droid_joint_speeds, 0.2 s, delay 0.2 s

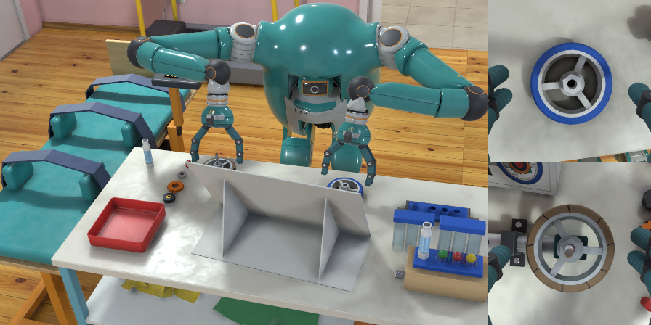R joints 100 84 -61 128 -101 83 -22, 499 -231 108, 42 0 -91, 3 -100 1, 109, tips 0 -64 145, 12 62 147, -12 63 147. L joints 88 63 -49 129 -113 93 -23, 484 127 64, 41 -11 -91, -25 -97 0, 109, tips 0 64 146, 12 -62 147, -12 -62 147. Torso joints 395. Base. Camera 1863 209 1128, -78 -21 -59, -20 98 -8

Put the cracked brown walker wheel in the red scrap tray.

[-0.14, -0.01, -0.06, 0.04, -0.17, -0.11, 0.04, 0.14, 0.000, 0.000, 0.000, 0.000, 0.000, 0.000, 0.000, 0.000, 0.000, -0.16, -0.06, -0.15, 0.00, -0.27, -0.09, 0.01, 0.13, 0.000, 0.000, 0.000, 0.000, 0.000, 0.000, 0.000, 0.000, 0.000, 0.000, 0.000, 0.000, 0.00]
